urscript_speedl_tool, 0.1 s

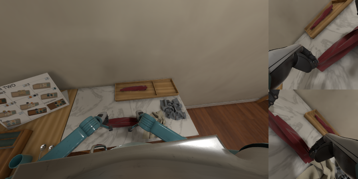R 34 646 211, 2 99 -14, -15 14 98, 0, tips 14 43 122, 20 53 125, 4 52 124. L -195 636 196, 2 99 -14, 11 -14 -98, 0, tips 14 -44 122, 22 -52 125, 5 -54 125. Base. Camera 1563, 0 79 61, 100 0 0

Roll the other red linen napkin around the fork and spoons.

speedl(in_tool([-0.005, 0.039, 0.003, 0.18, -0.04, 0.04]), a=5) # right
rq_move(255) # right
set_thumb([0.000, 0.000, 0.000]) # right
set_index([0.000, 0.000, 0.000]) # right
set_middle([0.000, 0.000, 0.000]) # right
speedl(in_tool([0.002, -0.044, -0.004, -0.07, -0.05, 0.04]), a=5) # left
rq_move(255) # left
set_thumb([0.000, 0.000, 0.000]) # left
set_index([0.000, 0.000, 0.000]) # left
set_middle([0.000, 0.000, 0.000]) # left
set_base([0.000, 0.000, 0.00])
